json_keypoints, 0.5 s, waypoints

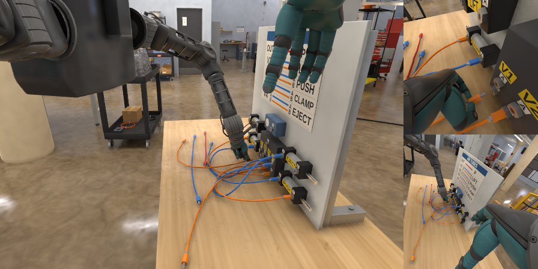R 511 -244 513, -17 7 -98, 39 92 0, 96, tips 15 -12 123, 21 106 124, 4 106 125, -13 107 122. L 448 395 22, 45 -17 -87, 32 -89 34, 1, tips 18 -35 107, 18 -58 108, 6 -44 63, -10 -42 56. Base. Camera 478 -629 575, -22 90 -38, 97 24 0
{"right": {"points": [531.4, -251.9, 631.2, 488.9, -297.1, 513.3, 534.0, -190.2, 513.1], "thumb": [15.0, -12.1, 123.1], "index": [21.1, 105.7, 124.2], "middle": [4.0, 106.3, 125.3], "ring": [-12.5, 106.7, 121.6]}, "left": {"points": [393.6, 416.5, 127.1, 451.5, 386.0, 25.9, 444.7, 405.0, 18.5], "thumb": [18.1, -34.7, 106.7], "index": [18.2, -58.0, 108.4], "middle": [6.5, -44.4, 63.2], "ring": [-9.8, -42.4, 56.0]}, "base": [0.0, 0.0, 0.000]}

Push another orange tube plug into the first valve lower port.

{"right": {"points": [530.0, -250.9, 631.1, 489.1, -297.0, 512.9, 533.2, -189.7, 512.7], "thumb": [14.9, -12.0, 123.1]}, "left": {"points": [415.7, 428.6, 130.9, 466.8, 393.4, 27.7, 461.2, 411.3, 20.7], "thumb": [20.9, -56.9, 91.4], "index": [23.2, -36.7, 93.0], "ring": [-9.8, -42.5, 56.0]}, "base": [0.3, 0.1, 0.000]}
